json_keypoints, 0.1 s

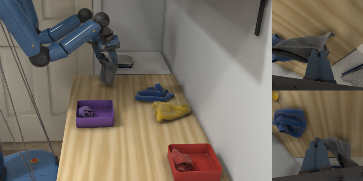R 562 -36 1000, 29 21 -93, -96 13 -27, 4. L 488 103 974, 30 1 -95, -37 92 -11, 4. Base. Camera 453 -1630 1590, 13 89 -43, 99 -12 3
{"right": {"points": [527.6, -61.3, 1112.2, 573.9, -37.7, 1003.3, 550.7, -34.5, 996.9]}, "left": {"points": [452.1, 101.9, 1088.4, 483.8, 113.8, 972.7, 492.6, 91.7, 975.3]}, "base": [0.0, 0.0, 0.000]}

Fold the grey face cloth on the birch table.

{"right": {"points": [516.2, -39.8, 1134.1, 570.1, -22.4, 1027.6, 547.2, -19.1, 1019.4]}, "left": {"points": [459.8, 123.6, 1117.6, 500.0, 135.7, 1004.7, 505.7, 115.5, 1006.5]}, "base": [0.0, -0.2, 0.000]}
